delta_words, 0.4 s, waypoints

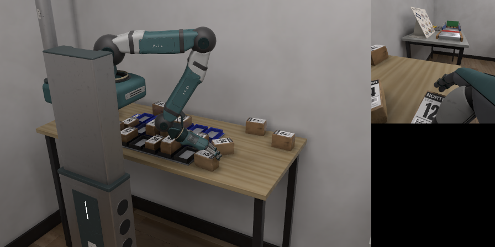R 66 781 1461, 36 80 49, 79 3 -62, 96, tips 15 -15 122, 21 109 123, 4 110 124. Base. Camera 851, -1 40 91, 100 3 0

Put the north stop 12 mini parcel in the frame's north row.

R down 11 tipaway 0 close 1t500507503i500493503m500490501 B500500500
